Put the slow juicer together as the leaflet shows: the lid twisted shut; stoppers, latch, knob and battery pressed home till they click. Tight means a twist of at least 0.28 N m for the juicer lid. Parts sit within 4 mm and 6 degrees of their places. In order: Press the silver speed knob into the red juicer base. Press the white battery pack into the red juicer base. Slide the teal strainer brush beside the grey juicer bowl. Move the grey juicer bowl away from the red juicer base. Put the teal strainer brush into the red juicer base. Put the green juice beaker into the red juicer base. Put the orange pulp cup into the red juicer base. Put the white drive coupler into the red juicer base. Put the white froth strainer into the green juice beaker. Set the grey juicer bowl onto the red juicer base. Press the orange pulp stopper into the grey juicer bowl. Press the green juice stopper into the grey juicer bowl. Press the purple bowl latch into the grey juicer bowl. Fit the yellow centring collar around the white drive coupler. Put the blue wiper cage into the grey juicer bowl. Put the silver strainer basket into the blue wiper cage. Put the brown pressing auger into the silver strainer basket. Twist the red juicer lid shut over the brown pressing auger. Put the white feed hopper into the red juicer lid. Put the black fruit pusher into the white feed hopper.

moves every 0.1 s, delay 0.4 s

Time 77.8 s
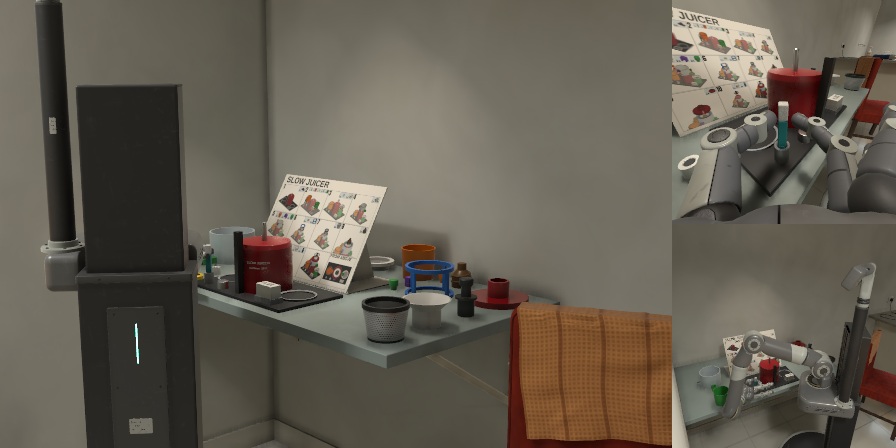C509 R411612826599502487487502401019t500477676i530625657m500520678r470625657e370520811

R504496503509523520500e548481494
R504496502510523520500
R504496502512524520500
R505497502515524519500
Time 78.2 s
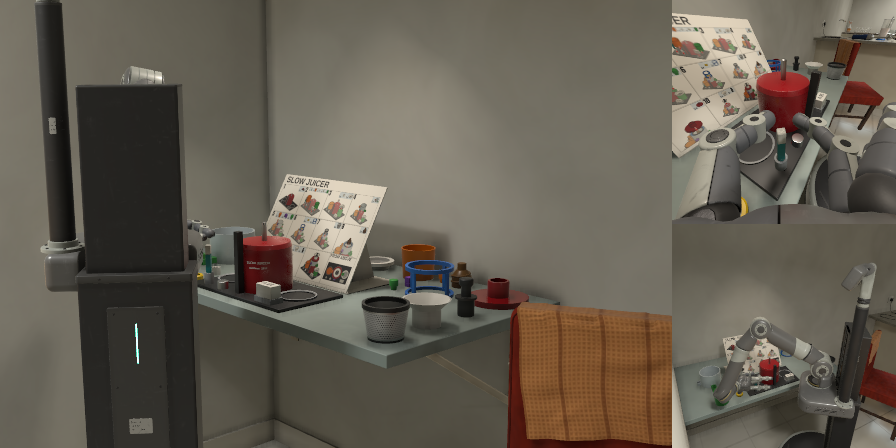C509 R412600826592521468467503406024t500475676i530625657m500523678r470625657e381505806

R505497501516524517500
R505497499517524515500
R504497499519524514500
R504497499520524512500e536476462
